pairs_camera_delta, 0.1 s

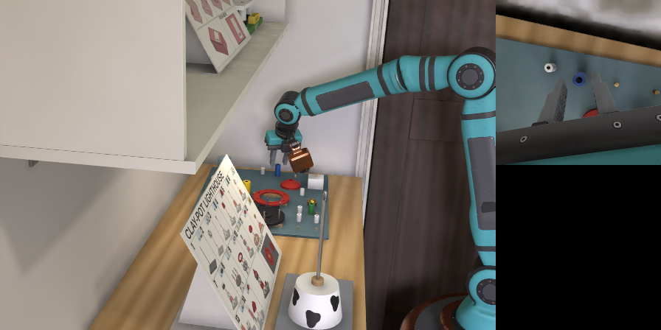R 102 -12 2021, -13 73 67, 96 -8 27, 34. Camera 1557, 3 -93 -37

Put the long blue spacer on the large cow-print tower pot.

position x=+0 y=+15 z=+6
